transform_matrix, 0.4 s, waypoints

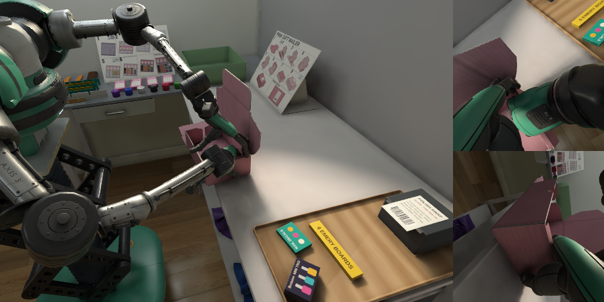R 547 -121 804, 58 12 -81, -14 99 4, 6, tips 16 45 124, 21 66 125, 4 66 125, -13 67 121, -28 66 110. L 496 -117 879, -29 -9 -95, -96 3 28, 96, tips 15 37 107, 21 -129 107, 3 -129 107, -13 -131 104, -31 -124 84. Base. Camera 364 -721 1346, 20 78 -59, 96 -27 -3
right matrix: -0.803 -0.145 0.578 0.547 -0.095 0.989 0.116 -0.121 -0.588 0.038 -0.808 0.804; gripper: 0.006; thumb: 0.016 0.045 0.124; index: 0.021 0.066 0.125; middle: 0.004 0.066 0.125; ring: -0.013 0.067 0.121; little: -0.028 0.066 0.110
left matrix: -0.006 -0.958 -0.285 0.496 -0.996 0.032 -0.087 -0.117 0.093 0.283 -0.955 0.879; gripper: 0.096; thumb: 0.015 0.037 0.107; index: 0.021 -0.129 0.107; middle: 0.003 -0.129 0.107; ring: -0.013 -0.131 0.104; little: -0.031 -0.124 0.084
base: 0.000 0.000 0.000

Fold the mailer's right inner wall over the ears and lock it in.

right matrix: -0.774 -0.151 0.615 0.548 -0.111 0.988 0.104 -0.122 -0.623 0.012 -0.782 0.777; gripper: 0.000; thumb: 0.016 0.055 0.120; index: 0.020 0.063 0.124; middle: 0.004 0.065 0.124; ring: -0.013 0.066 0.121; little: -0.027 0.066 0.110
left matrix: -0.008 -0.935 -0.355 0.496 -0.996 0.040 -0.083 -0.116 0.092 0.353 -0.931 0.861; thumb: 0.016 0.036 0.106; middle: 0.006 -0.133 0.109; ring: -0.012 -0.131 0.105; little: -0.031 -0.126 0.083
base: 0.001 0.000 0.000
